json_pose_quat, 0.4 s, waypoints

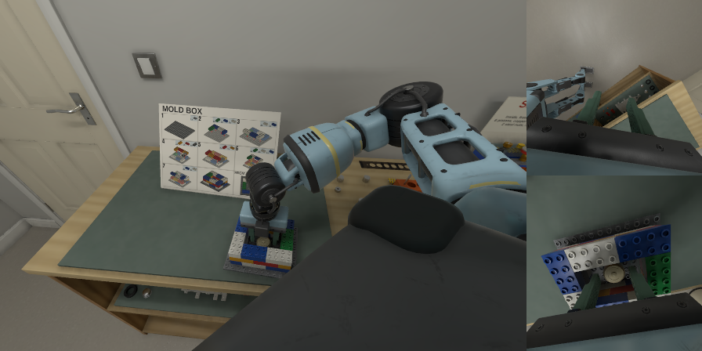R 373 -239 57, 1 1 -100, -72 -69 -1, 50. L 359 327 323, 0 0 -100, 100 -5 0, 46. Base. Head -37 42. Camera 126 -50 571, 59 -45 -67, -60 -80 0
{"right": {"position": [0.373, -0.239, 0.057], "rotation": [0.004, -0.920, 0.393, -0.003], "gripper": 0.050}, "left": {"position": [0.359, 0.327, 0.323], "rotation": [0.001, -0.726, -0.687, -0.002], "gripper": 0.046}, "base": [0.000, 0.000, 0.000], "head": [-0.644, 0.734]}

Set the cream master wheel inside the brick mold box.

{"right": {"position": [0.361, -0.241, 0.128], "rotation": [0.004, -0.920, 0.392, -0.002]}, "left": {"position": [0.358, 0.327, 0.323]}, "head": [-0.642, 0.734]}
